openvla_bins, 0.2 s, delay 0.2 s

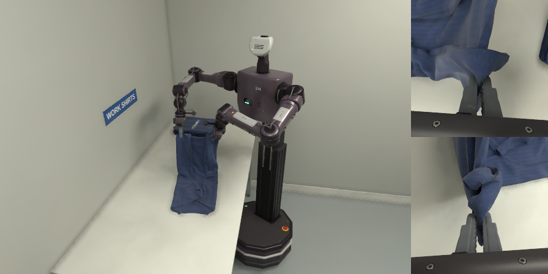R -155 -9 1822, 2 98 20, -9 20 -97, 7. L 49 6 1780, -25 53 81, 6 -83 56, 5. Base. Camera 1909, -4 -88 -47

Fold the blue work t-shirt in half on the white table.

126 140 106 130 126 130 11 126 139 107 118 131 128 5 128 128 128
